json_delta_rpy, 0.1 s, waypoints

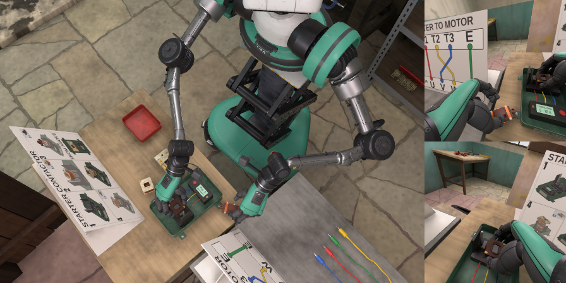R 672 117 856, 6 40 -92, 99 -13 0, 38, tips 15 21 124, 21 73 126, 4 73 126, -12 73 122, -28 73 109. L 549 257 885, 20 -40 -89, -88 -47 1, 35, tips 15 -22 124, 23 -72 125, 6 -72 125, -10 -40 66, -21 -39 59. Base. Camera 851 459 2217, -29 -28 -92, -68 74 -1

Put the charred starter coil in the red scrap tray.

{"right": {"position": {"x": -0.9, "y": 0.4, "z": 0.5}, "grip": 0.20, "thumb": {"thumb_x": 5.2, "thumb_y": 47.2, "thumb_z": -21.3}, "index": {"index_x": -1.0, "index_y": -24.8, "index_z": -8.5}, "middle": {"middle_x": 1.0, "middle_y": -12.2, "middle_z": -4.6}, "ring": {"ring_x": 0.0, "ring_y": -7.8, "ring_z": -2.0}, "little": {"little_x": 0.0, "little_y": -0.1, "little_z": 0.0}}, "left": {"position": {"x": 0.0, "y": 0.1, "z": 0.4}, "rotation": {"roll": 0.0, "pitch": -0.3, "yaw": -0.1}, "grip": 0.36, "thumb": {"thumb_x": 0.1, "thumb_y": -0.6, "thumb_z": 0.3}, "middle": {"middle_x": 0.0, "middle_y": 0.1, "middle_z": 0.0}, "ring": {"ring_x": 0.0, "ring_y": -0.1, "ring_z": -1.0}, "little": {"little_x": 0.4, "little_y": -0.5, "little_z": -0.4}}}
